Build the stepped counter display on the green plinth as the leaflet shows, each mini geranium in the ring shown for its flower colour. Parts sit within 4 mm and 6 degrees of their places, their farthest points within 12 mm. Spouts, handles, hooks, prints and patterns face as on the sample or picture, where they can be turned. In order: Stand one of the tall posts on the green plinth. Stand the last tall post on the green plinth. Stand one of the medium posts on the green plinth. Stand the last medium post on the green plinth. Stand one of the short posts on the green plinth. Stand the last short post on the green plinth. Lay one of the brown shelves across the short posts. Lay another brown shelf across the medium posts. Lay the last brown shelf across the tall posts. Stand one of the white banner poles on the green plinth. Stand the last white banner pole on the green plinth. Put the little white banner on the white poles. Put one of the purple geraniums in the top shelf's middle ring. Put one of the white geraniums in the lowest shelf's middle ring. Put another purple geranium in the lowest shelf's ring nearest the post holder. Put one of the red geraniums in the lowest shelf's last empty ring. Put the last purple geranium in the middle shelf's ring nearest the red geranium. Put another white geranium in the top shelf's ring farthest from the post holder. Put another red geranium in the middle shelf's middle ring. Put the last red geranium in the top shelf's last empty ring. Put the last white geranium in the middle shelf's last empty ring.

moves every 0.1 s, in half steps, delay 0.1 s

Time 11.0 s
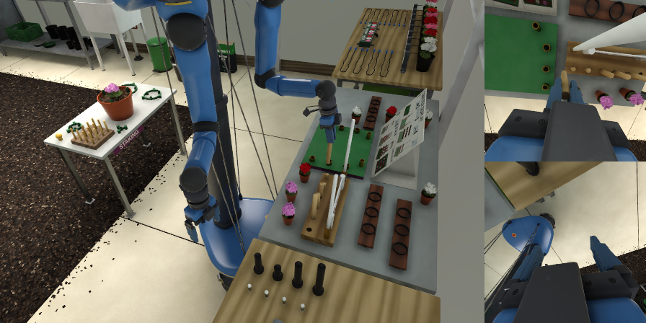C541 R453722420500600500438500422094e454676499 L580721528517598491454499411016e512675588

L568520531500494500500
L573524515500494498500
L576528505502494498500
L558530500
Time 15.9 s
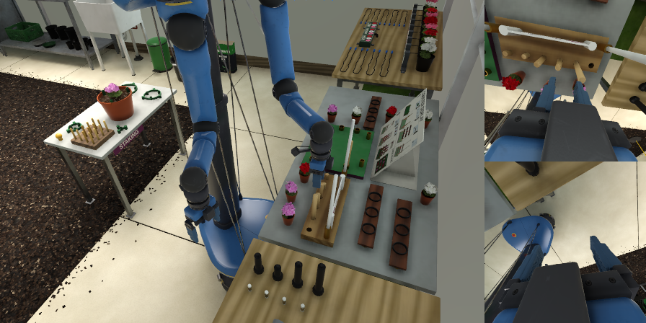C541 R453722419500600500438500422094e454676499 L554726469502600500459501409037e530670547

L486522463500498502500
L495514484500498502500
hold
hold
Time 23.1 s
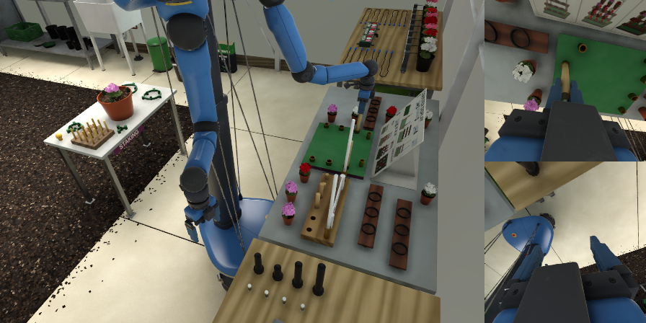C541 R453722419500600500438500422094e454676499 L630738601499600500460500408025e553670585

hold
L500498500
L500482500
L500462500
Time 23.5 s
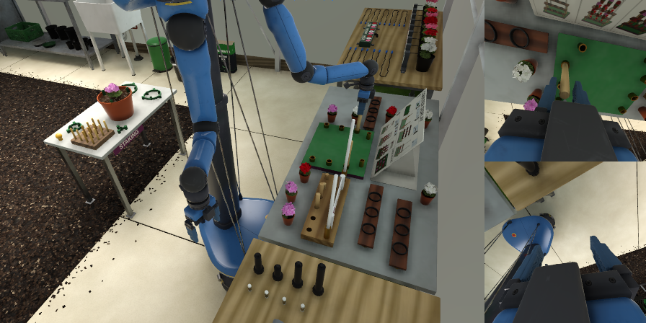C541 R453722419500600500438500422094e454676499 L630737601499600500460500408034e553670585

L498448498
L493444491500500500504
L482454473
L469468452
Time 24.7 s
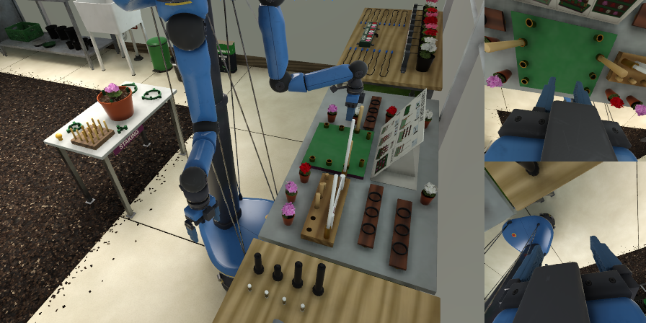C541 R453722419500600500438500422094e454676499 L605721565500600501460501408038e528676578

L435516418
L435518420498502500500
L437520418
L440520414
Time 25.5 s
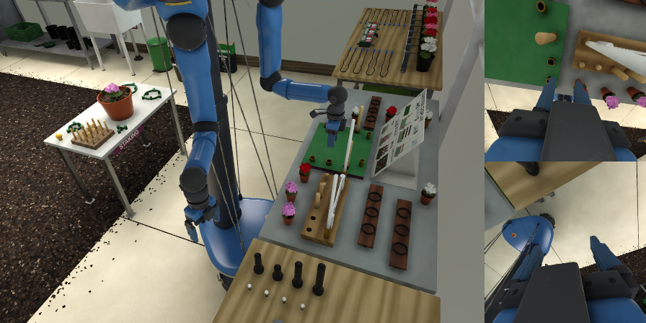C541 R453722419500600500438500422094e454676499 L578728528501600500459501409038e518676581

L460518403
L460518401
L463518399
L465520399
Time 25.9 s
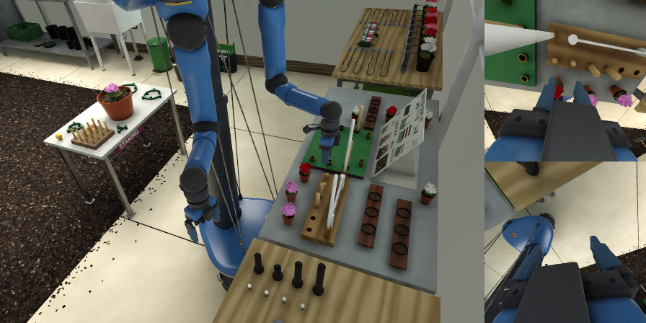C541 R453722419500600500438500422094e454676499 L569731507501600500459501409038e524676575

L466522402500498500500
L466526404
L470532410498500502500
L475536422498500502500
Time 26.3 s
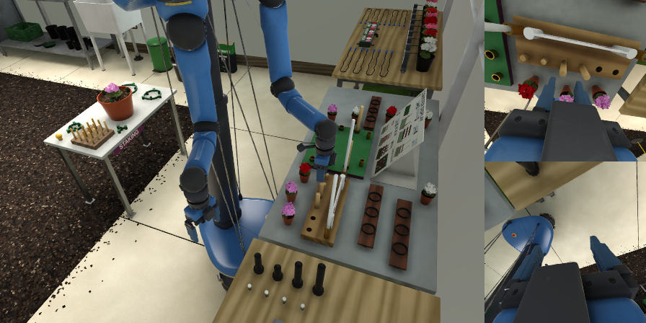C541 R453722419500600500438500422094e454676499 L561736485501600501460501408038e529674560

L483536447
L490534471
L497522488
hold
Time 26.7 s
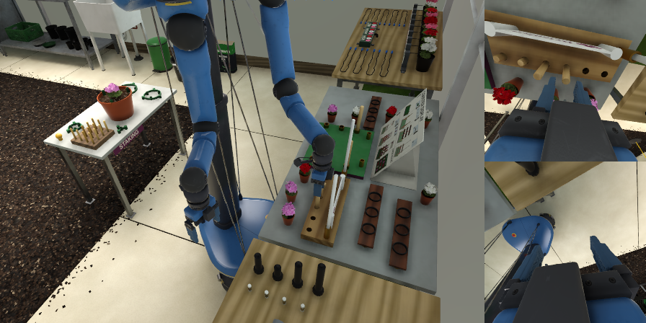C541 R453722419500600500438500422094e454676499 L557744476500600501460501408038e531671550

L500502500
hold
L500504500
L500516500
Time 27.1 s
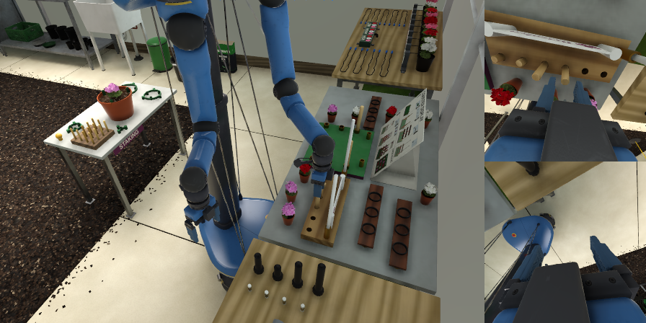C541 R453722420500600500438500422094e454676499 L557744475500600500460500408038e531671549

L500528500
L500538500
L500544500500500500462
L500538500
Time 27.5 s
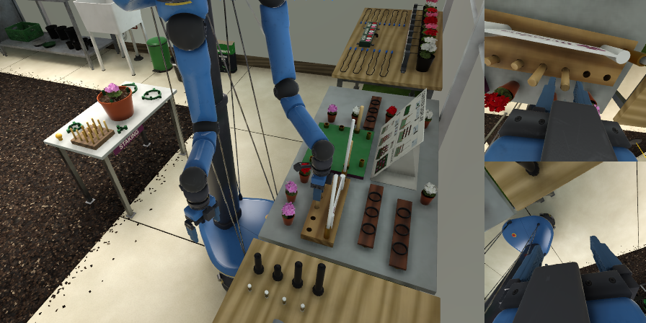C541 R453722419500600500438500422094e454676499 L557750476500600500460500408038e532670548

L500528500
L500518500
hold
hold
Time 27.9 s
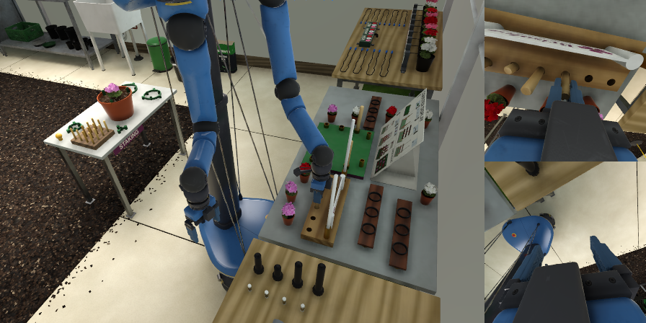C541 R453722419500600500438500422094e454676499 L557755475500600500460500408017e532669546

hold
hold
L500482500
L500462502
L497448508
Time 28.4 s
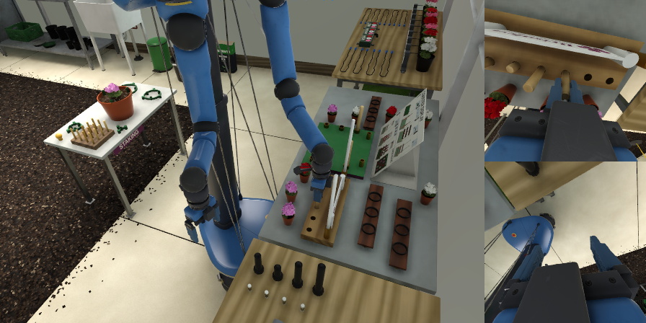C541 R453722419500600500438500422094e454676499 L557752475500600500460500408017e532670547

L493442516
L485452539
L478466561
L483478575
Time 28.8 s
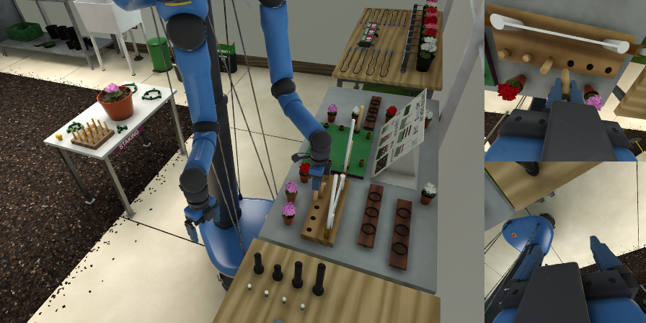C541 R453722419500600500438500422094e454676499 L555740482500600500460500408017e529673555

L495484582
L515490583
L535492582
L547496583
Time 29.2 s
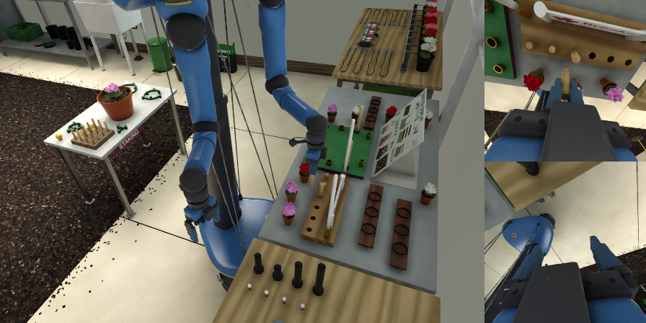C541 R453722420500600500438500422094e454676498 L556736500500600500460500408017e524676571

L553502584
L555508584
L555512584
L552516586
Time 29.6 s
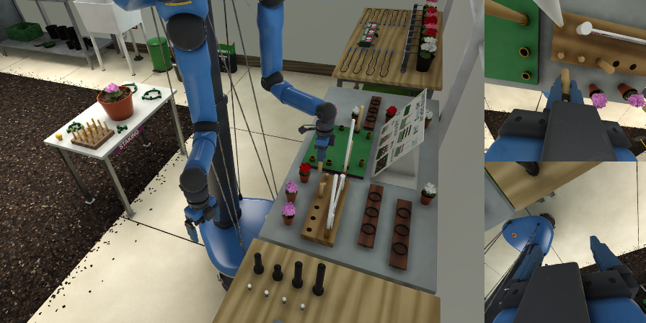C541 R453722419500600500438500422094e454676498 L568736518499600500460499408017e519676581

L551518584
L549522581502500500500
L545524573
L534526554
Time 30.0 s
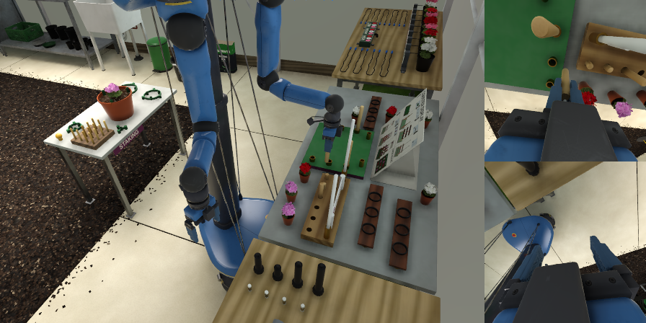C541 R453722419500600500438500422094e454676499 L579740536499600500460499408017e515676583

L522524534
L511516515
hold
hold
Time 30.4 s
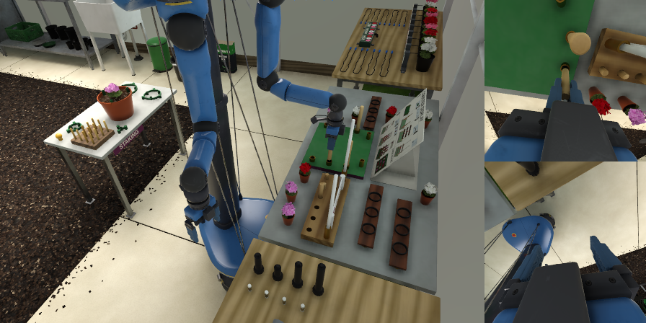C541 R453722419500600500438500422094e454676499 L583744543499600500460500408017e514676582

L500502500
L500504502
L502514502
L502524500
L502530500
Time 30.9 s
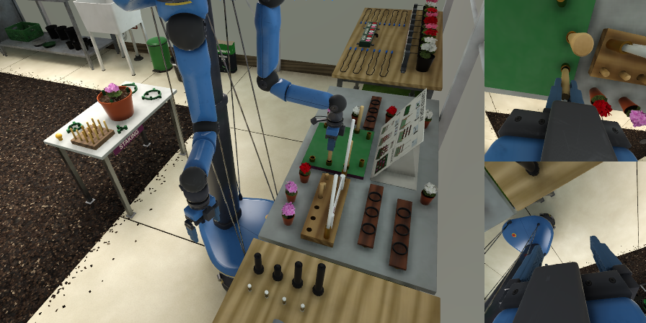C541 R453722419500600500438500422094e454676499 L583746543499600500460500408017e515676582

L500532500
L500532500
L500534500
L500526502
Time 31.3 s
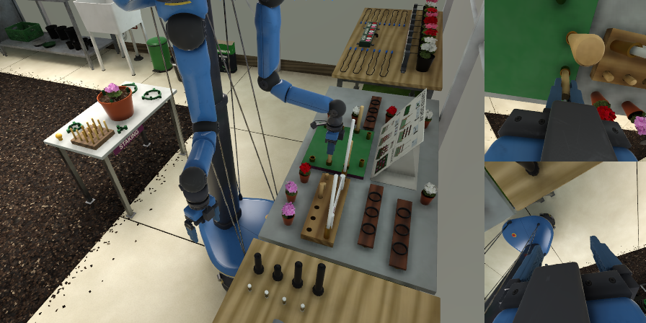C541 R453722419500600500438500422094e454676499 L583751543499600501460500408017e516676582

L498516502
hold
hold
L498510502
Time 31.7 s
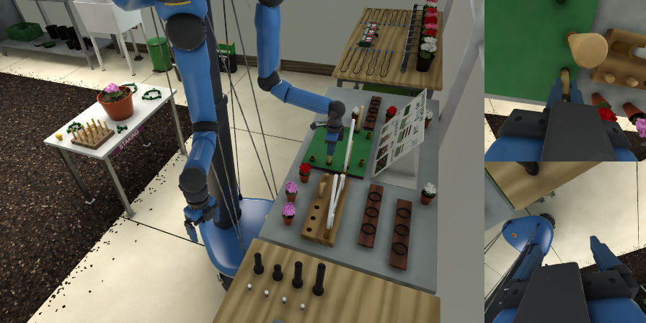C541 R453722419500600500438500422094e453676499 L583752543500600500460500408017e516676582

L498504502500500502517
hold
hold
hold
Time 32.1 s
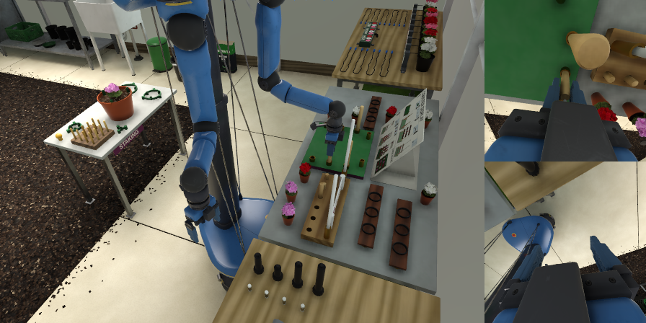C541 R453722419500600500438500422094e454676499 L583752543499600500460500408030e516676582

L500496500
L500480500
L500462500500500500504
L500448496
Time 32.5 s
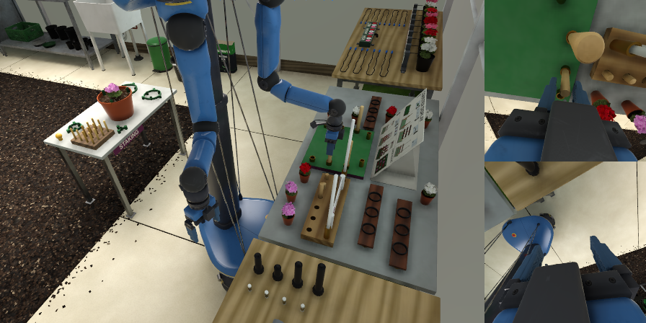C541 R453722419500600500438500422094e454676499 L583749543499600500460500408038e515676582

L497442488
L485446461500500498500
L474456434
L469470416
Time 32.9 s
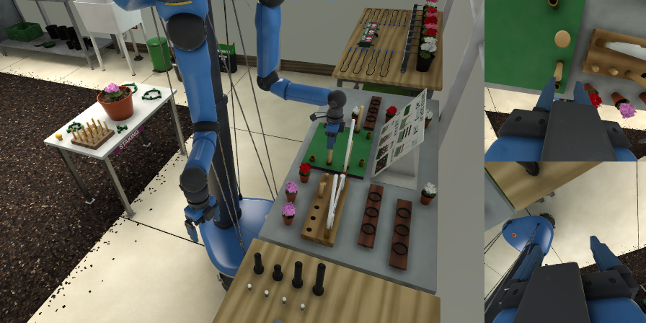C541 R453722420500600500438500422094e454676499 L580736537501600500460500408038e515676583

L468482406500498500500
L466498404
L464508401
L464518403
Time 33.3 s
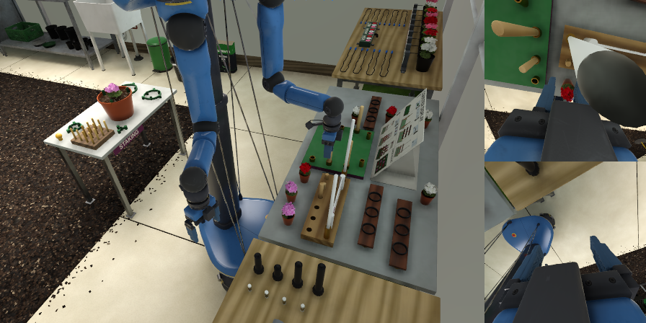C541 R453722419500600500438500422094e454676499 L573733516501600501461501408038e521676579

L466526406
L470532410
L473536416498502502500
L480536439
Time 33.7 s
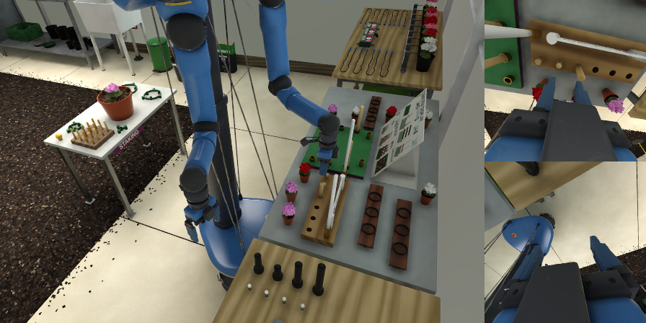C541 R453722419500600500438500422094e454676499 L566738496501600501460501408038e527675568

L488532465
L493520486
L498508496
hold
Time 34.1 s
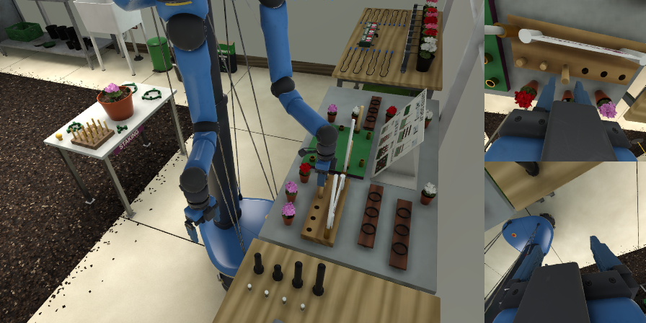C541 R453722419500600500438500422094e454676499 L563743489500600500460500408038e529674561

hold
L500516500
L500530500
L502540500
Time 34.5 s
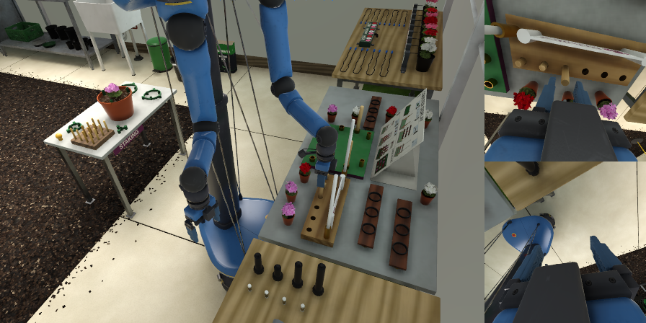C541 R453722419500600500438500422094e454676499 L563746489500600500460500408038e529674561

L502544500500500500462
L500540500
L500530500
L500516500
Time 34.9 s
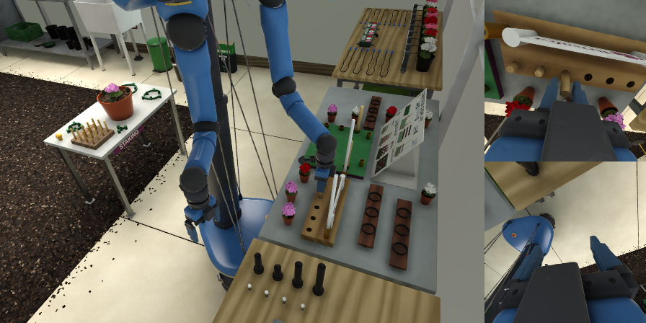C541 R453722419500600500438500422094e454676499 L563754489500600500460500408022e530674559

hold
hold
hold
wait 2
L500486500
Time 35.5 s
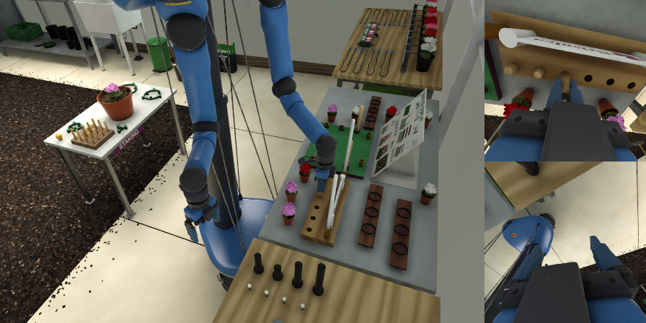C541 R453722419500600500438500422094e454676499 L563754489500600500460500408017e531673558

L500466502
L502452506
L505448518
L509448541
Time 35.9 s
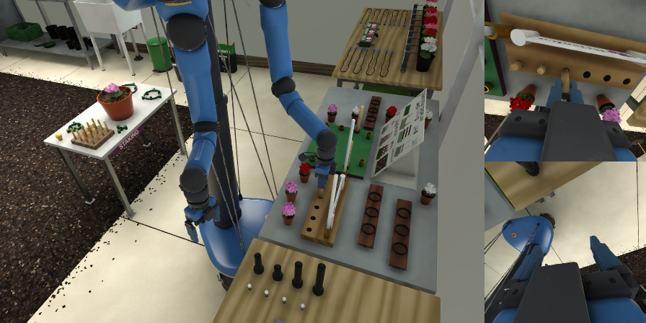C541 R453722419500600500438500422094e454676499 L564748490500600500460500408017e530674560

L516448563
L521452580
L522454588
L522456590
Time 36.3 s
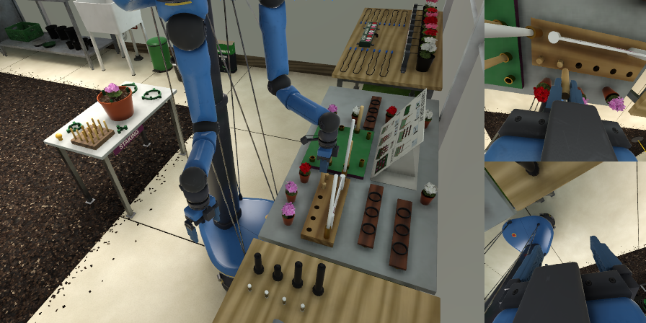C541 R453722419500600500438500422094e454676498 L567736502500600499460499408017e525676571

L524460592
L524462592502502500500
L524464592
L528470594
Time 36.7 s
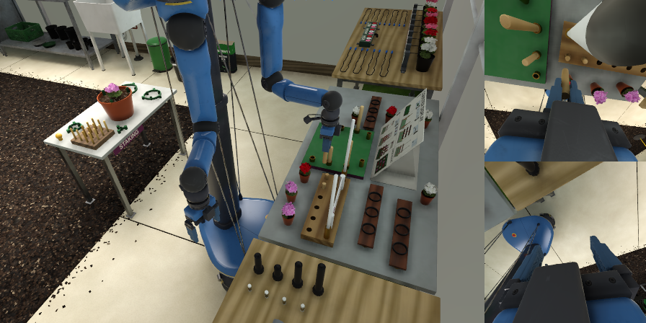C541 R453722419500600500438500422094e454676498 L572726522500600499459499409017e519676581

L530476596
L534488596
L538500595
L540510593
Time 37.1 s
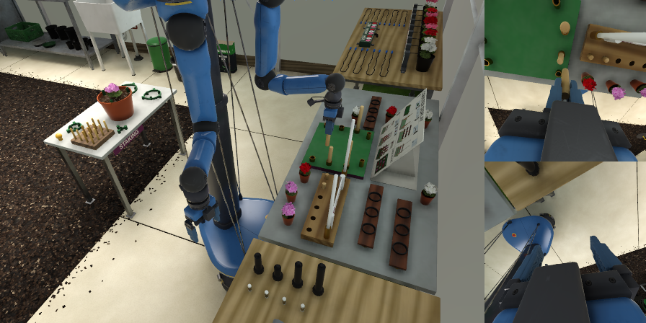C541 R453722419500600500438500422094e454676498 L579720543500600499459499409017e512676584

L544518593
L546524593
L546526591
L546528591
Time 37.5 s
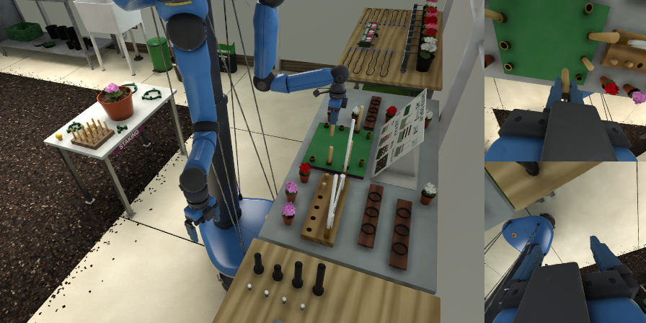C541 R453722419500600500438500422094e454676499 L588723563499600499459499409017e511676581

L548530589
L546532589
L546532589
L548534589
